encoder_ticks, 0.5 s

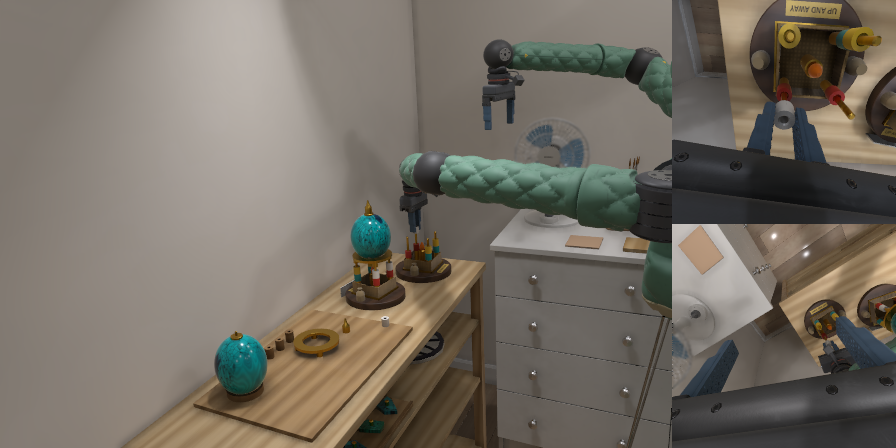R joints 119 40 -95 102 -66 98 -117, 726 -145 1329, 0 0 -100, 0 100 0, 110. L joints 95 10 -108 57 103 -78 54, 993 -21 970, 0 0 -100, -16 99 0, 21. Torso joints 701. Base. Camera -373 1497 1644, 73 -62 -30, -67 -74 -9
3398,2506,965,3212,1294,3166,714,110,3124,2163,822,2700,3218,1161,2666,21,701,0,0,2048

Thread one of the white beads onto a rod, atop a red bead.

3398,2507,965,3213,1294,3166,715,110,3095,2158,816,2689,3203,1184,2664,15,702,0,0,2048
